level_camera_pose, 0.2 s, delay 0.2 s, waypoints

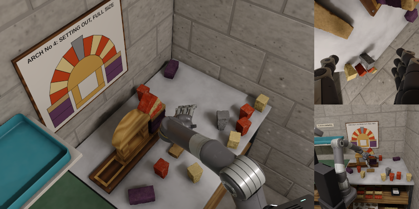R 146 1207 869, 36 72 59, -8 -61 79, 150, tips 0 -87 176, 30 85 178, 0 86 178, -30 86 178. Base. Camera 1376, 0 77 64, 100 1 0
R536802467536572559492439579150t500500500i500500500m500500500r500500500 B500500500

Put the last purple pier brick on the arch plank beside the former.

R536803478528573563505434575150t500499500m500500499 B500500501
